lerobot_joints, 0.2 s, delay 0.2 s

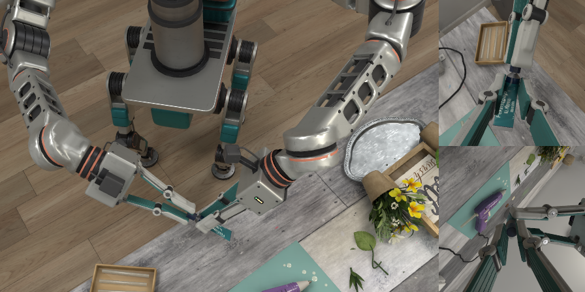R joints 78 -5 -46 51 -111 66 -20, 741 195 167, 15 90 -41, -61 41 67, 13. L joints -66 134 73 76 149 -63 -65, 744 243 160, 27 -62 -74, -94 0 -34, 20. Torso joints 188. Camera 1121 341 1042, -52 -10 -85, -18 98 -1
{"right_j1.pos": 78.4, "right_j2.pos": -5.0, "right_j3.pos": -46.2, "right_j4.pos": 51.0, "right_j5.pos": -110.8, "right_j6.pos": 65.7, "right_j7.pos": -20.2, "right_grip.pos": 9, "left_j1.pos": -66.2, "left_j2.pos": 133.6, "left_j3.pos": 73.3, "left_j4.pos": 75.5, "left_j5.pos": 148.5, "left_j6.pos": -62.6, "left_j7.pos": -65.0, "left_grip.pos": 14, "t1.pos": 188.1}

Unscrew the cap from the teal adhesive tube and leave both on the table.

{"right_j1.pos": 79.3, "right_j2.pos": -3.7, "right_j3.pos": -49.6, "right_j4.pos": 51.9, "right_j5.pos": -106.8, "right_j6.pos": 63.0, "right_j7.pos": -79.5, "right_grip.pos": 6, "left_j1.pos": -66.0, "left_j2.pos": 133.5, "left_j3.pos": 73.3, "left_j4.pos": 75.7, "left_j5.pos": 148.6, "left_j6.pos": -62.7, "left_j7.pos": -65.0, "left_grip.pos": 10, "t1.pos": 187.1}
